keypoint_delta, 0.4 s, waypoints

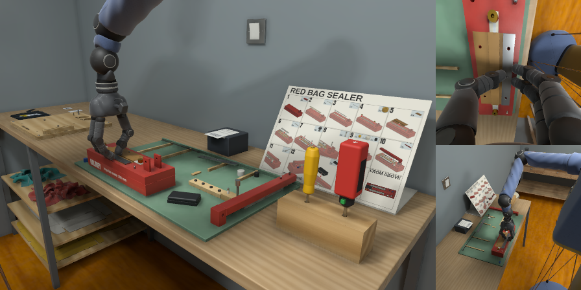R -316 313 932, 0 100 1, -70 0 -71, 10, tips 0 -16 176, 15 16 178, -15 16 178. Camera 406, 0 30 95, 100 0 0

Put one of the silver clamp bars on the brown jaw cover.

R500479500503499503497499497t500497501i500500500m500501500
